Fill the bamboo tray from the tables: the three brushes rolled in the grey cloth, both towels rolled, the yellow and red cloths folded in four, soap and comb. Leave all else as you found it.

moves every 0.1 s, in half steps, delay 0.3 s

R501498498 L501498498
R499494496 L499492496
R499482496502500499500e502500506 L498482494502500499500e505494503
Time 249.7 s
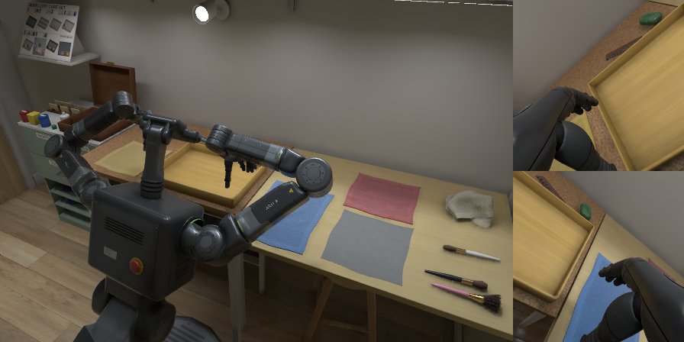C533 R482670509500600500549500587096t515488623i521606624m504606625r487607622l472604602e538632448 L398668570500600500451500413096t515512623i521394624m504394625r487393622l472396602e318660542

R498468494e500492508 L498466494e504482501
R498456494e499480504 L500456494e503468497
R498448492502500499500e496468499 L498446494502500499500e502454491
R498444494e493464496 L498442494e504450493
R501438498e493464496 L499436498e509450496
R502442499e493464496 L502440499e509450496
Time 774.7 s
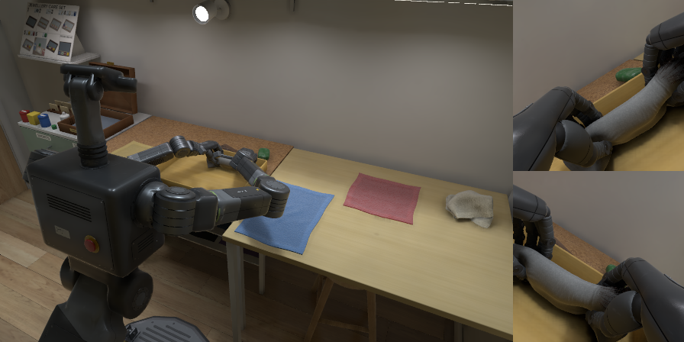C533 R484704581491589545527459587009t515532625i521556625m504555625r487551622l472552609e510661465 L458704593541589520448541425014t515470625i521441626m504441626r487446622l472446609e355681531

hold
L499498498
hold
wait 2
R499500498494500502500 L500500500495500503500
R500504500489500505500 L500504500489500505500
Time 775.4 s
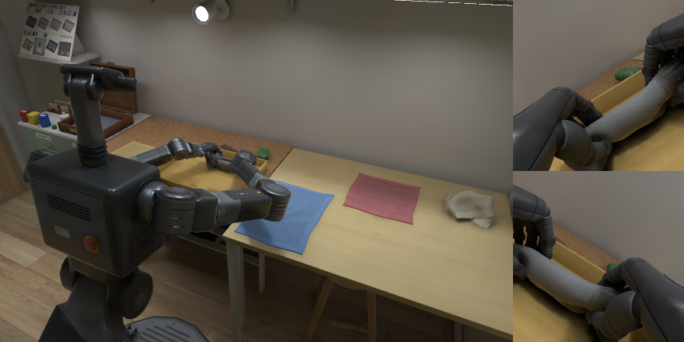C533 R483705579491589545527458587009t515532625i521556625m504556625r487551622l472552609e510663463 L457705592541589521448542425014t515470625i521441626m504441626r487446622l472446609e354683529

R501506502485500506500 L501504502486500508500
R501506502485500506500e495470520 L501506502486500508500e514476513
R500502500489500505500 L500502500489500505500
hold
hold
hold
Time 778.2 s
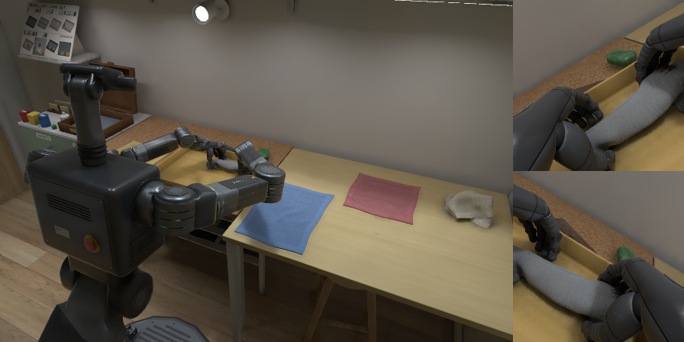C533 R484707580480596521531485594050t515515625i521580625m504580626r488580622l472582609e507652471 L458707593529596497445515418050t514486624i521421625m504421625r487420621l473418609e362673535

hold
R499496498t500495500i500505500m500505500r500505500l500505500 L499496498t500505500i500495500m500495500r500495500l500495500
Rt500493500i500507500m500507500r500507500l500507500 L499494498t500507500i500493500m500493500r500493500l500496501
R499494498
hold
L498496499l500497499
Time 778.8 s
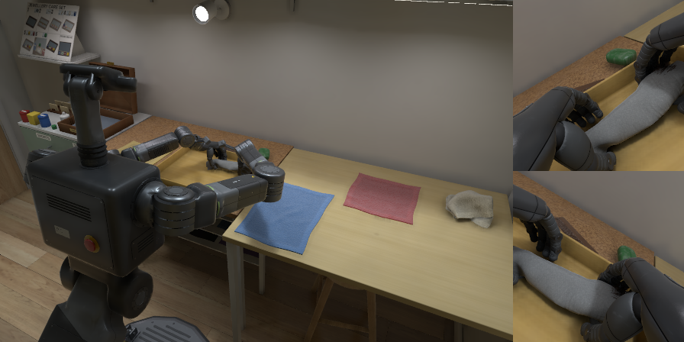C533 R484707580479596521531486594056t515511625i521583625m504583626r488583622l472586610e507652471 L458707593529596496445514418056t515489625i521418625m504418625r487417621l473415609e362673535

Lr500499500l500497499
hold
hold
hold
R497488497 L499488498
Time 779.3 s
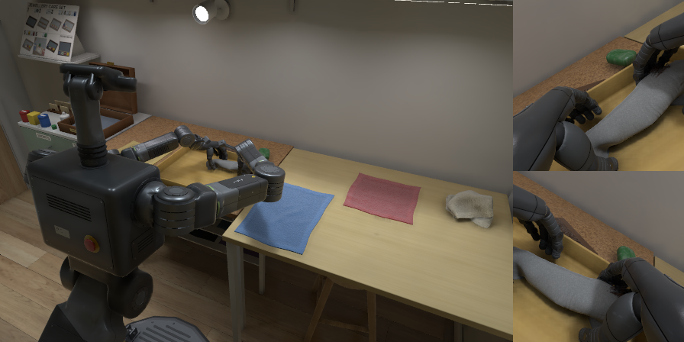C533 R484706580479596521531486594065t515507625i521587625m504587626r488587622l472589609e507652471 L458706593529596497445514418066t514494625i521413625m504413625r487413621l473411609e362673535

R497478497 L499480498
R499472496 L499472498
R499474496 L497474497
R497474497 L497474497
R498474499 L497476497
R499474498 L499474498
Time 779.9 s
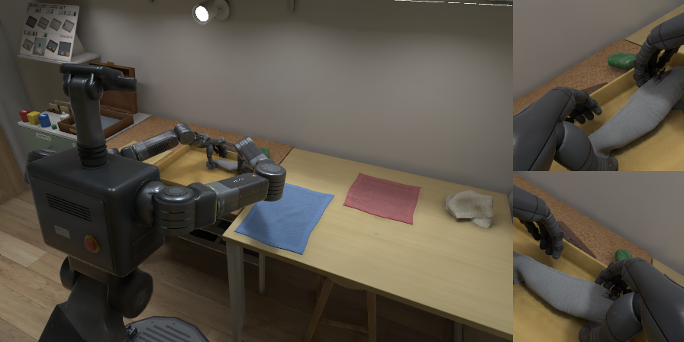C533 R484703580479596521531486594066t515506625i521587625m504587626r488588622l472589609e508651471 L458703593529596497445514418066t514494625i521413625m504413625r487412621l473410609e362672535

R500474494e504482501 L499472496
R501468479498500499500 L494466483501500502500
R501460465497500495500 L487460472500498506500
R501456456495500495500 L483456465500498508500
R501456456495500495500 L484456463500500508500
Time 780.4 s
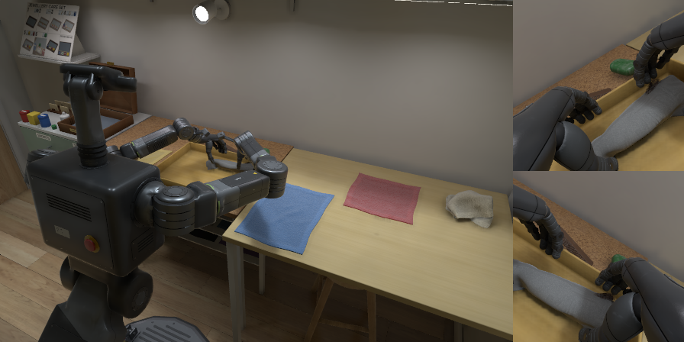C533 R484697579479596521530486594066t515506625i521587625m504587626r488588622l472589609e509648471 L457697592529596496445514418066t514494625i521413625m504413625r487412621l473410609e362670536

R503458456495502495500 L485458465500500506500e486484510
R501456456495502495500 L485458465500500506500e488480511
R503456456493500496500 L483456465500500506500
R502458458 L483460465500500506500
R501474471497500497500 L490472478499500504500
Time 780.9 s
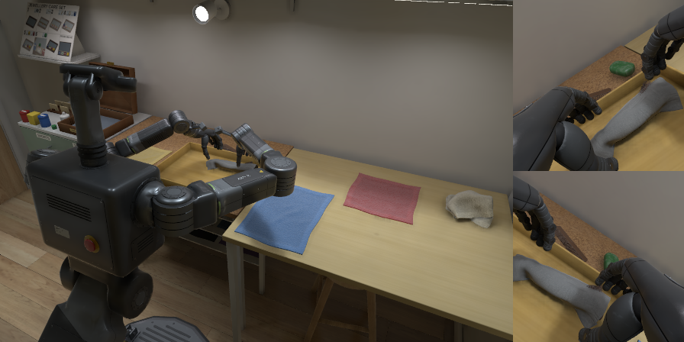C533 R484687569484597517531489594066t515506625i521587625m504587626r488588622l472589609e515642465 L453687584523597497445511417066t514494625i521413625m504413625r487412621l473410609e358667538

hold
R498498499 L499498498
hold
hold
hold
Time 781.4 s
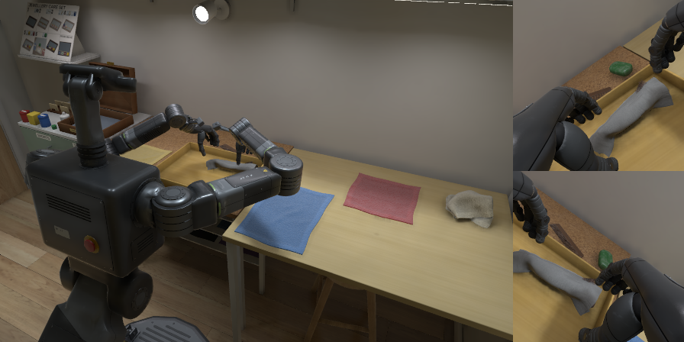C533 R485681562486598514531491595066t515506625i521587625m504587626r488588622l472589609e519637460 L451681579520598497445509417066t514494625i521413625m504413625r487412621l473410609e356664540

hold
B499495500
B496485500
B493473500
R506496492501500502500 L506494492 B491462500
B489453500
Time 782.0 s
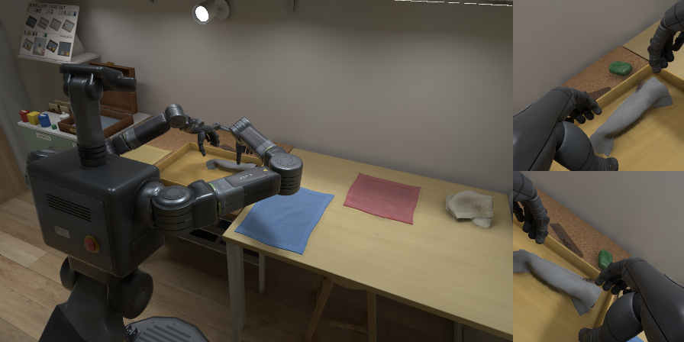C533 R485681562486598514531491595066t515506625i521587625m504587626r488588622l472589609e519637460 L451681579520598497444508417066t514494625i521413625m504413625r487412621l473410609e357664539

B487446500
B485440500
B484436500
B484434500
B484433500
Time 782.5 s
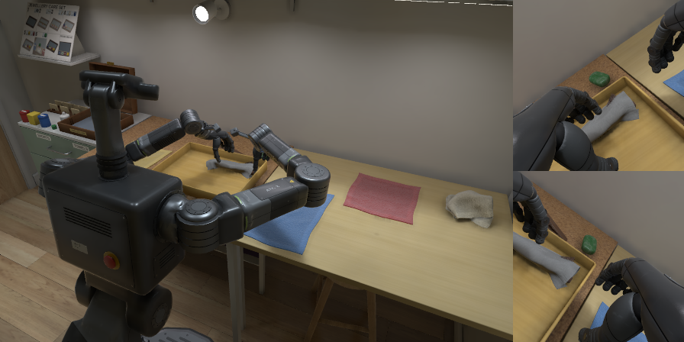C533 R506681545486598514531491595066t515506625i521587625m504587626r488588622l472589609e541637443 L472681561520598497444508417066t514494625i521413625m504413625r487412621l473410609e378664522

B484434500
B485439500
B487444500
B489452500
B490461500
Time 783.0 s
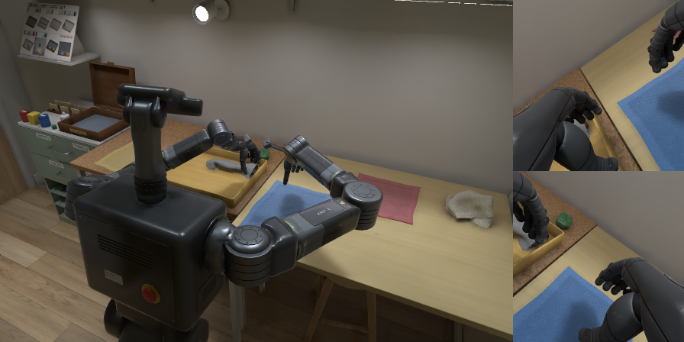C533 R531681524486598514531491595066t515506625i521587625m504587626r488588622l472589609e562637425 L497681541520598497444508417066t514494625i521413625m504413625r487412621l473410609e400664504

B492471500
B495481500
hold
hold
hold
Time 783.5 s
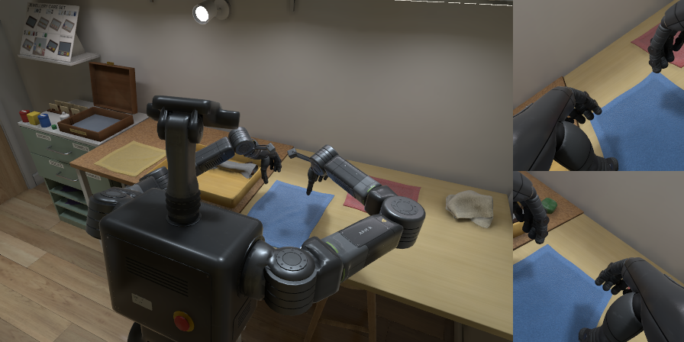C533 R548681510485598514531491595066t515506625i521587625m504587626r488588622l472589609e581637409 L514681527520598497444509417066t514494625i521413625m504413625r487412621l473410609e418664488

hold
hold
hold
hold
hold
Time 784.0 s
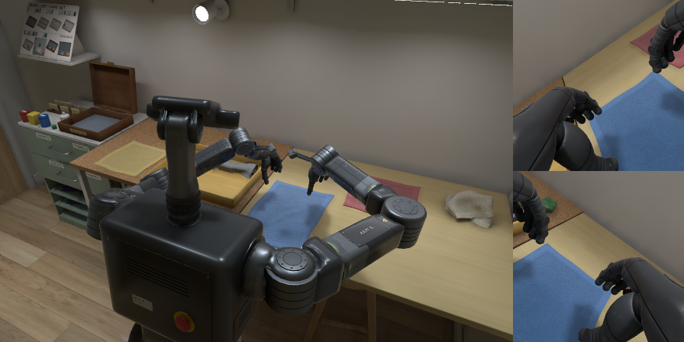C533 R549681510486598514531491595066t515506625i521587625m504587626r488588622l472589609e583637408 L515681526520598497444508417066t514494625i521413625m504413625r487412621l473410609e420664487

hold
R486508477498500501500t500503500i500497500m500497500r500498500l500498500 L486508477499500502500t501498500i500503500m500502500r500503500l500503500
R475516453494498502500i500498500m500499500r500497500 L475516453495502503500t501497500i500502500m500501500
R467524438492498500500t500509500i500495500m500497500l500498500 L466524439493502506500t501491500i500505500m500502500
R467522438492498500500t500501500i500499500m500499500 L466522439495502505500t500499500i500501500m501500500
R466524439492498502500t500507500i500496500m500497500 L466524441495500505500t500494500i500504500m500503500
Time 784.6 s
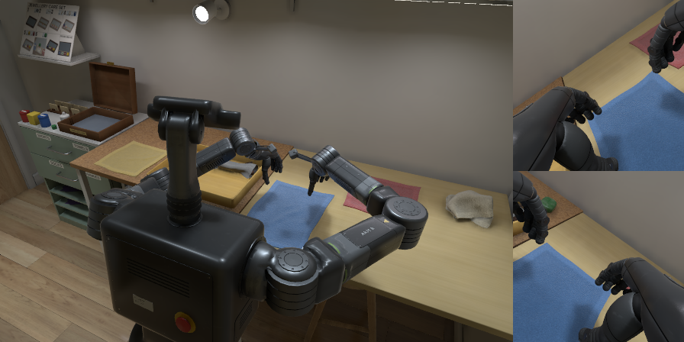C533 R548681509485598513531492595065t515507625i521587625m504587626r488587622l472589609e583637407 L514681525519598497444508417065t515494625i521414625m504413625r487412621l473411609e420664487

R468524440492498502500t500497500i500501500m500500499e511504481 L468524440493500506500t500503500i500499500m500501500
R468524440492498502500 L468524440493502506500
R468524440490498501500m500501500 L468524440493502506500
R468524440490498501500 L466524441493502506500
R468524440490498501500 L468524440493502506500e472510489
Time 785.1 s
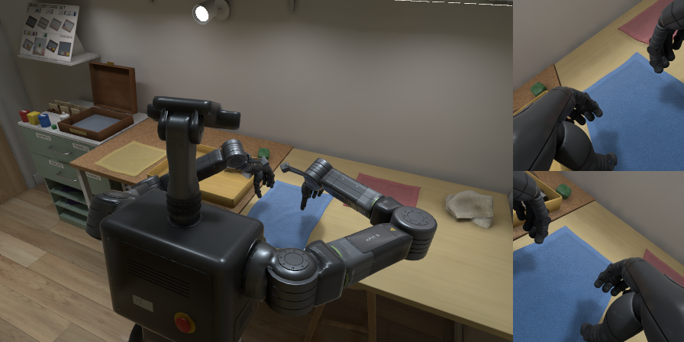C533 R540687494484598507529498596054t515514625i521582625m504584625r488585622l472587609e587640401 L506687510515599492444502417056t515488625i521418625m504416625r487415621l473413609e411670485

R468524440492498502500 L468524440493502506500e472510489
R468522440492498502500 L468522440493502506500e474512488
R468524440492498502500 L468524440493502506500e476518488
R469522446492498502500 L471522445493502504500e478514487
R480514464 L480514464
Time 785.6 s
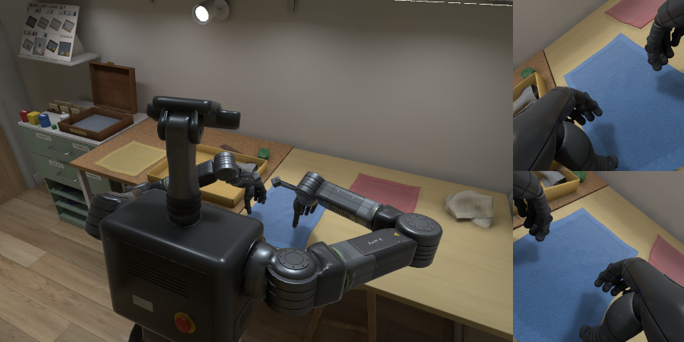C533 R532694479483599500528505596059t515510625i521584625m504585625r488585622l472587609e588642398 L498694496510599487442495418060t515491625i521416625m504416625r487415621l473413609e404674482

R492504484 L490504484
hold
hold
hold
hold
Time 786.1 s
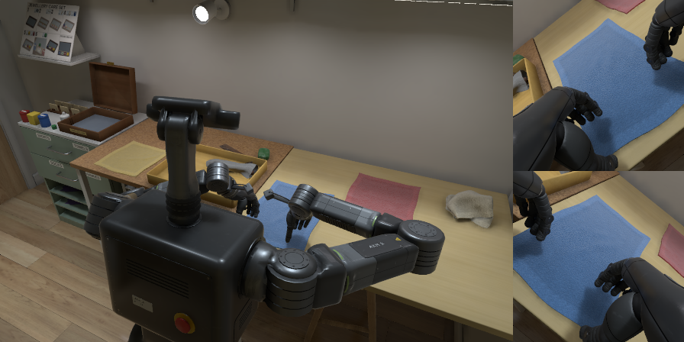C533 R526698468482598495527510596060t515510625i521584625m504585625r488585622l472587609e589644395 L491698485507598482442490419060t515491625i521416625m504416625r487415621l473413609e399677479

R501512498498500501500 L503512497499500502500
R503526497496500501500 L505526497497500503500
R507536496494500502500 L507536496
R505532497 L505534497496500501500
R503524497498500501500 L503524495
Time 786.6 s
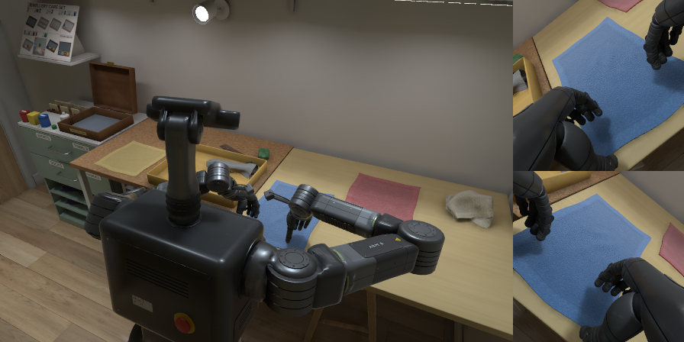C533 R527701468481598493527512596060t515510625i521584625m504585625r488585622l472587609e589645395 L492701485506598481442488420060t515491625i521416625m504416625r487415621l473413609e400678479

R501516498 L501514498
R499510498 L499508498
R498508499 L498510499
R498508499 L498510499
R499508498 L498508499
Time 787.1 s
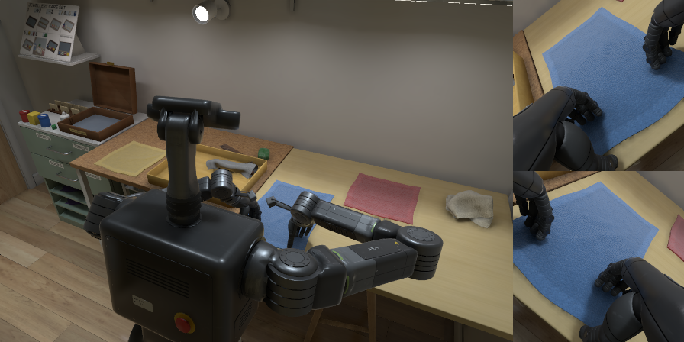C533 R528707468481598491526514595060t515510625i521584625m504585625r488585622l472587609e589648395 L493707485505598479442486420060t515491625i521416625m504416625r487415621l473413609e400680477

R496504493 L496504493
R493502487e502496499 L493502487
R491502482 L490502484m500500501
R491502480r499500500 L489502482
R491502480 L489502480
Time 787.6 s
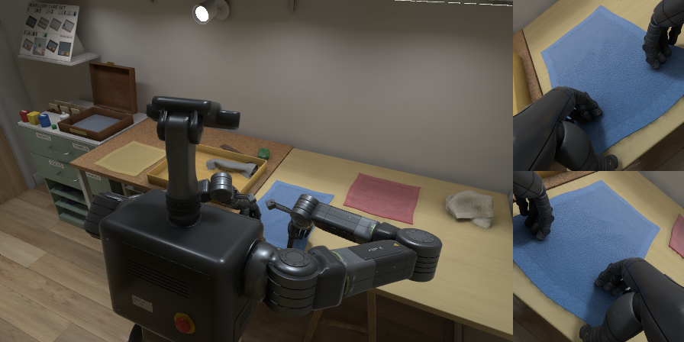C533 R527708467481598492526513596059t515510625i521584625m504584625r488585622l472587609e588649394 L493708484506598480442487420060t515491625i521416625m504416625r487415621l473413609e400681476

R489502480 L489502480r500501501
R489502480 L489502480
R489502480r500500499 L489504480
R491502480 L491504480
R491502480 L491504480
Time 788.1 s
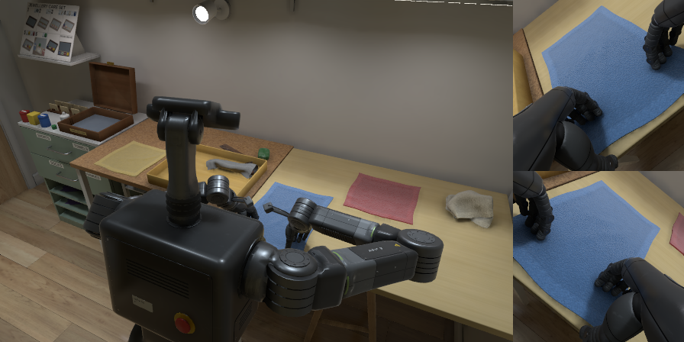C533 R525708464481598492526513596060t515510625i521584625m504585625r487585622l472587609e589649394 L491708480506598480442487420060t515491625i521416625m504415625r487415622l473413609e398681476

R491502480 L489502480
R489502480r500500501 L488502478r501501500
R489502480m500499501 L489504480m500501500
R489502480 L489504480
R491502480 L489504480r500501499
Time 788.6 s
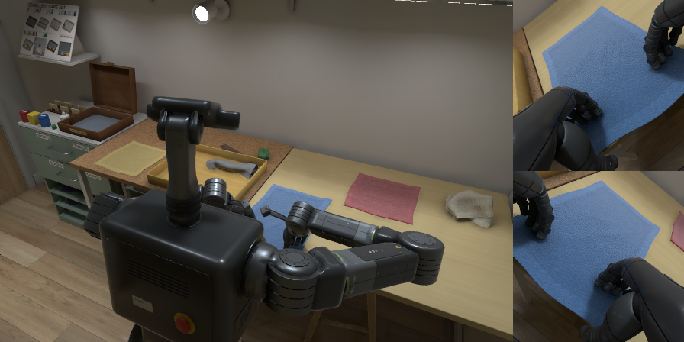C533 R523708460481598492526513596060t515510625i521584625m504585625r487585621l472587609e589649392 L489708477506598480442488420060t515491625i521416625m504415625r487415622l473413609e396682475

R491502480 L491502480m500501500
R494502485m500498500 L492502486
Lr499501500
hold
Rm499499500
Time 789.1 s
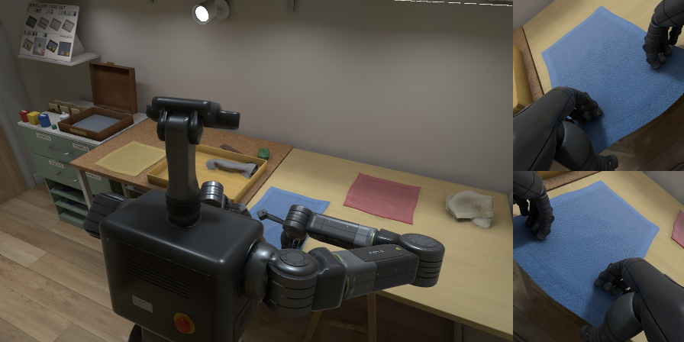C533 R521708456481598492526513596060t515510625i521584625m504585626r487585622l472587609e589650392 L486708473506598480442487420060t515491625i521416625m504416625r488415621l473413609e395683474

Rr501499499
Lm500501501r500500501
hold
Rr500501500
R498500494503500497500t500504500i500495500m500495500r499496501l500495500 L495500495506500498500t500496500i500505500m500505500r500504500l500505500
R497496488514500490500 L488496493517500495500
R495490483523500484500t500504500e499508498 L481492489527500493500t500496500i500504500e475498492
R493486481528500482500t500503500m500499500r500494500l500495500e498510499 L479486489531500492500t500497500m500501500r500506500l500505500
R494490483530500482500t500509499i500496500m500498500r500494500l500495500 L481490489532498490500t500492499i500504499m500502499r500506500l500505500
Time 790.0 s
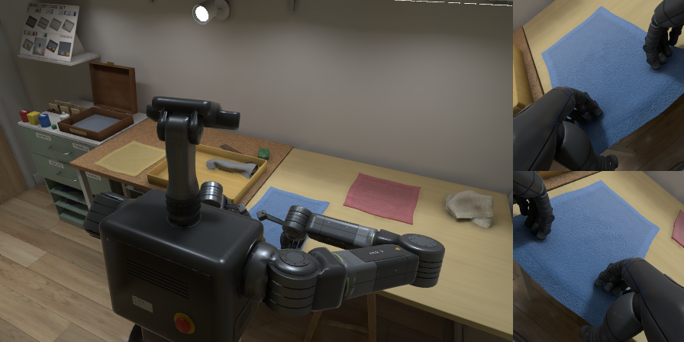C533 R521708456482598493526512596058t515510625i521583625m504583625r488584621l472586609e589650392 L486708472506598481442489420059t515491625i521417625m504417626r488416622l473414609e394683473

R495500487531502484500t500501500i499500500m501500500r500501500l500501500 L489500488532498488500t500499500i500501500m500501500r500501500l500501500
R495508489531502484500i500501500r500503500 L493508489532500488500i500499500m500499500r500497500l500497500
R495510489531500484500i500502500m500501500 L495510489532500488500m500499500
R493510489531500484500 L496510491532500488500m500499500
R496510491531500486500e487536497 L495510489531500486500
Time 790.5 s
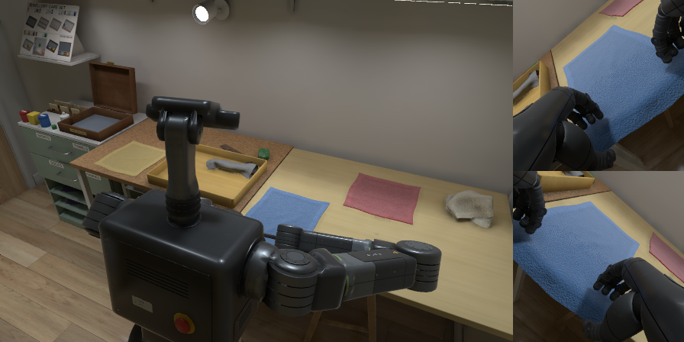C533 R520707453498598518527483595046t515517624i521578625m504579625r487577622l472580609e588657390 L482707471516598509443517420046t516483624i521423625m504422625r488423622l472422609e386685468

R496510491531500486500 L496510491531500486500
R496510491531500484500 L495512489531500486500
R494512491531500484500 L496514493533500485500e480512470
R497516495533500483500 L497516495535500485500e482510472
R499518496535500485500 L499516496535500485500e485512473
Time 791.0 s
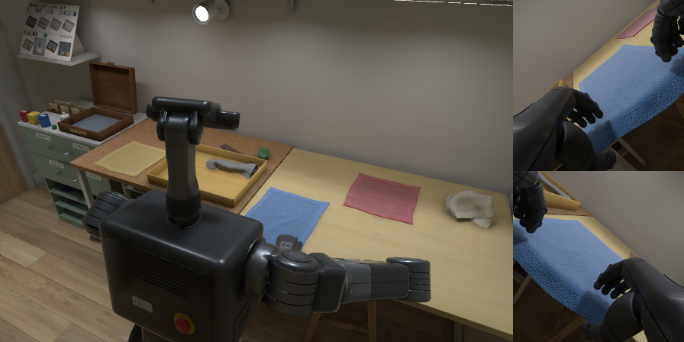C533 R520709451509591540523459588049t515515625i521579625m504579625r487580622l472582609e585665390 L482709470526591532446541427050t515486625i521421625m504421625r488420622l472419609e382689462

R499518496537500484500 L498516494535500485500e488514470
R499516496537500484500e478544481 L499516496535500483500e493514473
R497516497535500485500e477548469 L499518496537500482500e498514478
R500514500528500487500e483540467 L502514499529500486500
R504508507e492522477 L503508505
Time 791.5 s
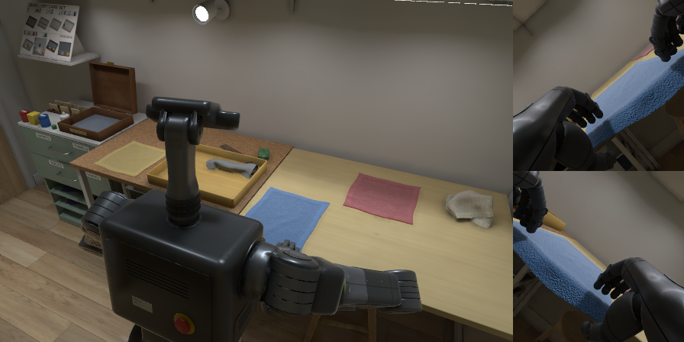C533 R519713451522571566514430570049t515515625i521579625m504579625r487580622l472582609e580677387 L481713469538572559454569445050t515486625i521421625m504421625r488420622l472419609e377693453

R507502513506500498500e499506488 L507500513
R508500514 L508498516
R508498514 L508498516
R508500514 L508500516
R508500514 L508500514
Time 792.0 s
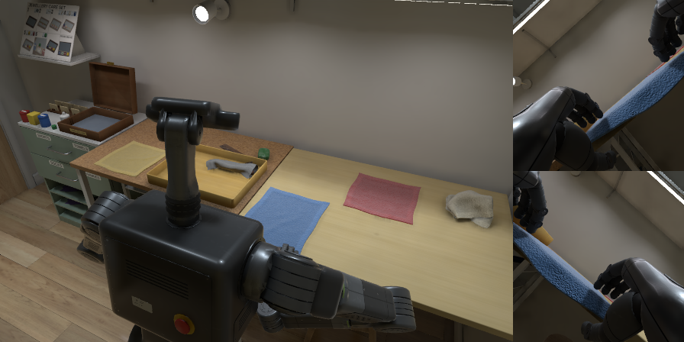C533 R520715452527558576509419559049t515515625i521579625m504579625r487580622l472582609e578682382 L482715470543558569460581457050t515486625i521421625m504421625r488420622l472419609e377694452

R507498513 L507498513
R507496511 L505498511
R505496511 L504496509
R505498511 L504498509
R504498509 L504498509
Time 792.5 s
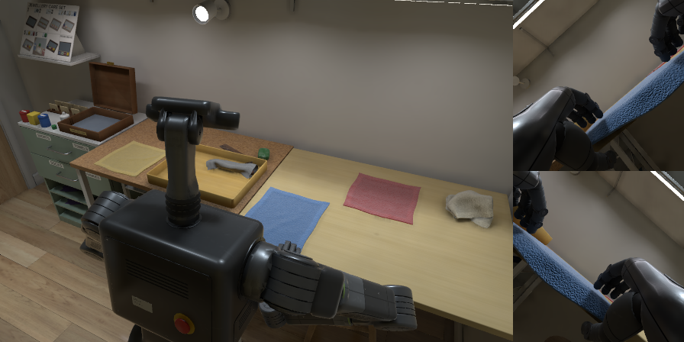C533 R522715456527558577509419558049t515515625i521579625m504579625r487580622l472582609e578681383 L484715474543559569460580456050t515486625i521421625m504421625r488420622l472419609e379694454

R503496505 L504496507
R500492500 L501492502
R499490496 L499490496
R498490494 L497490495
R499488496 L497490497
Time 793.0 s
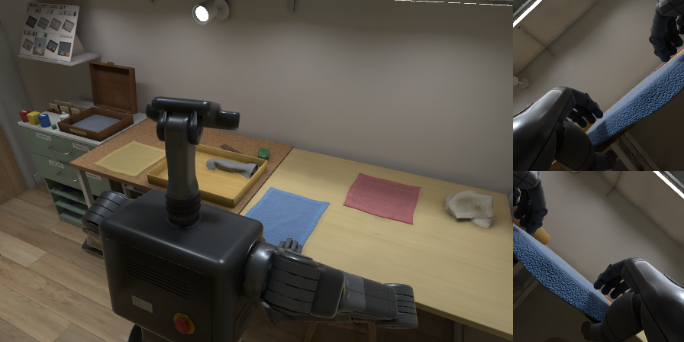C533 R523715458527558577509419558049t515515625i521579625m504579625r487580622l472582609e579680383 L486715476543559569460580456050t515486625i521421625m504421625r488420622l472419609e379694454

R498486499 L498486499
R500482500 L499482498
R500482500e504490507 L500480500
R500482500t500501499 L500482500
R500482500 L500482500
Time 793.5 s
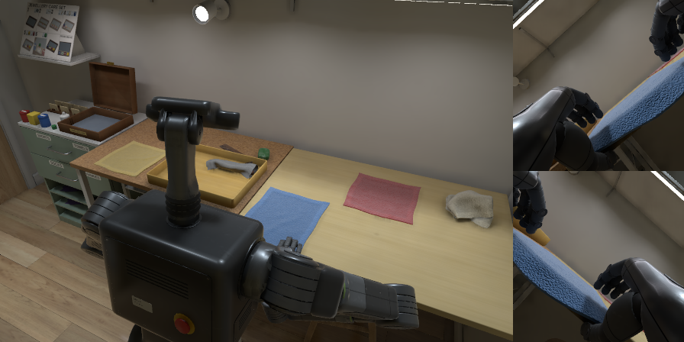C533 R523713457527558577509419558051t515514625i521579625m504579625r487580622l472582609e579679383 L485713476543559569460580456050t515486625i521421625m504421625r488420622l472419609e379694454

R499482498 L499482498
R499482498t500501500 L499482498
R500486500 L500486500
R500492500 L500492500
hold
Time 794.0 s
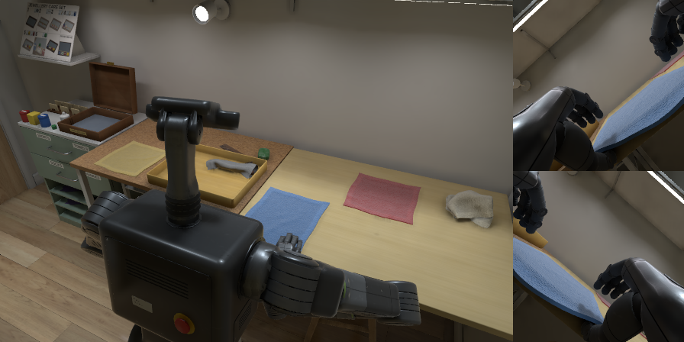C533 R523708457527558577509419558050t515514624i521579625m504579625r487580622l472582609e581677383 L485708475543559569460580456050t515486625i521421625m504421625r488420622l472419609e379693455

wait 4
R501500502 L500500500
hold
hold
Rt500500501
hold
hold
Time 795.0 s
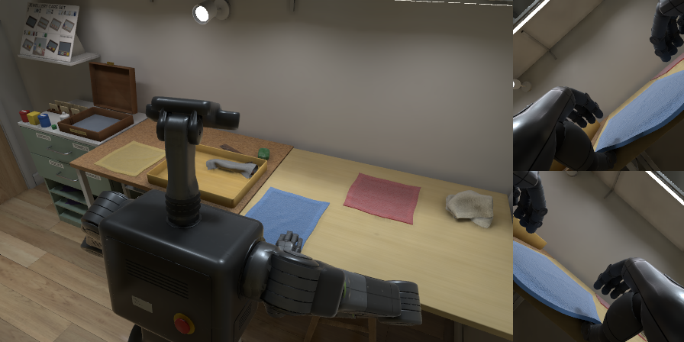C533 R523707457527558577509419558050t515514624i521579625m504579625r487580622l472582609e581677383 L485707475543559569460580456050t515486625i521421625m504421625r488420622l472419609e379693455

R499500498i500495500m500495500r500495500l500496500 L500500500t500494500i500505500m500505500r500505500l500506500
R497502497 L499504498
R497506497t500500499i500495500m500495500r500495500l500496500 L499504496m500505500r500505500l500506500
R497506497i500495500m500495500r500494500l500496500 L498504494t500501500i500505500m500505500r500505500l500506500e501500504
R499504496i500495500m500495500r500494500l500496500 L499504496m500505500r500506500l500506500
R498504494i500495500m500495500r500494500l500496500 L499504496i500504500m500505500r500506500l500506500
R498504494i500495500m500495500r500494500l500495500 L497504497i500504500m500505500r500506500l500505500
R497504495i500495500m500495500r500494500l500495500 L497504495i500504500m500505500r500506500l500505500
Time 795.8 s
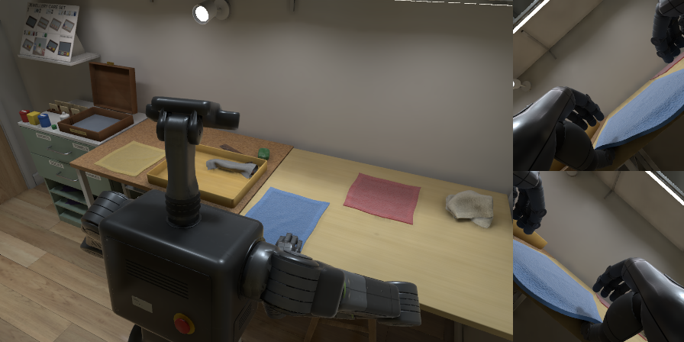C533 R523708457527558577509419558044t515514624i521573625m504574625r487574622l472577609e580678383 L485708475543559569460580456040t515481625i521426625m504426625r488426622l472426609e379693455

R497504497i500495500m500495500r500494500l500495500 L497504495i500504500m500505500r500506500l500505500
R497504497i500494500m500495500r500494500l500495500 L499504496i500504500m500505500r500506500l500505500
R499504496i500494500m500495500r500494500l500495500 L499504496i500504500m500505500r500506500l500505500
R498504494i500494500m500495500r500494500l501494500 L499504496i500504500m500505500r500506500l500505500
R498504494i500494500m500495500r500494500l501494500 L497504495i500504500m500505500r500506500l500505500
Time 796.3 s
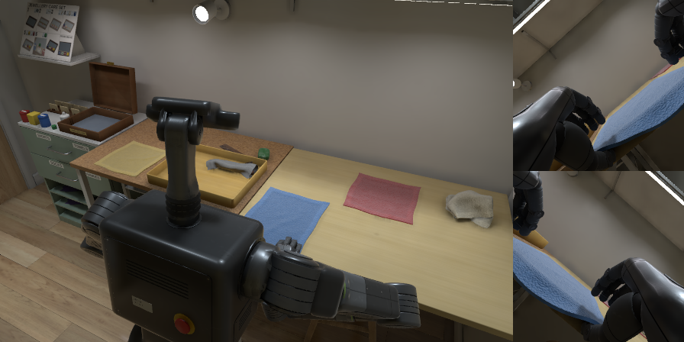C533 R522709455527558577509419558036t515514624i521565626m504565625r487563622l472569609e580679383 L484709474543559569460581456035t515484625i521433625m504435625r488436622l472435609e378693455

R499504496i500494500m500495500r500494500l500494500 L497504495i500504500m500505500r500506500l500505500
R497504497i500494500m500495500r500494500l500494500 L497504495i500504500m500505500r500506500l501505500
R497504497i500494500m500495500r500494500l500494500 L499504496i500505500m500505500r500506500l501505500
Ri500494499m500495500r500494499l500494500 Li500505500m500505500r500506499l500505500
Ri500493498m500495500l500494500 Li500505500m500505500r500505499l500505500
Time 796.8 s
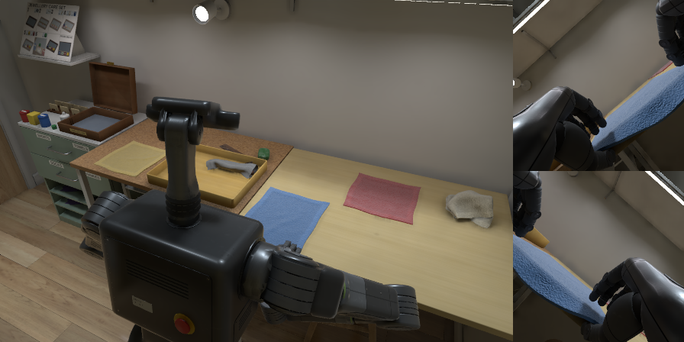C533 R522710454527558577509419558028t515514624i521557626m504558625r487555622l473561609e579680382 L484710473543559569460580456029t515484625i521438625m504442625r488445622l472442609e378694454

Rm500495500l500494500 Li500505500m500505500l500504500
Rm500494500l500495500 Li500505500m500505500
Rt500511500i499499500m500499499 Li500505500m500504500
Rt501518498i499495498m500498498 Li500505499l500501500
Rt501524496i499491496m501496497 Lt500496500m500502499
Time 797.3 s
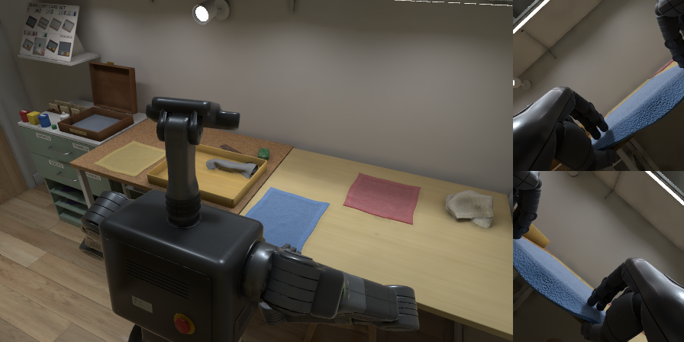C533 R521711454527558577509419558020t515514624i521548625m504550626r487547621l472551610e579680382 L484711472543559569460580456021t515484625i521446626m504450626r488453621l472450609e378694454

Rt501519496i499490496m501495498 Lt500484498i500504498m500504498
Rt501513497m500495499 Lt501478496i499506497m500505497
Rt501513497m500495499 Lt501476495i499509497m500506497
Rt501514496 Lt501483496
Rt501515496 Lm501506497
